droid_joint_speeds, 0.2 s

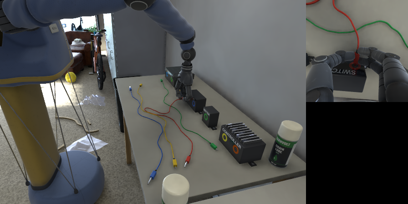R joints 103 25 -124 89 -62 13 49, 836 -154 39, -3 -1 -100, -25 97 0, 5, tips 0 -16 158, 15 11 160, -15 13 160. Torso joints 731. Base. Camera 583 -1172 571, 7 88 -47, 100 -7 1

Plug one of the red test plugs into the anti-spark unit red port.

[-0.02, -0.04, 0.00, -0.09, 0.00, 0.03, -0.04, 1.00, 0.000, 0.000, 0.000, 0.000, 0.000, 0.000, 0.000, 0.000, 0.000, 0.000, 0.000, 0.000, 0.00]
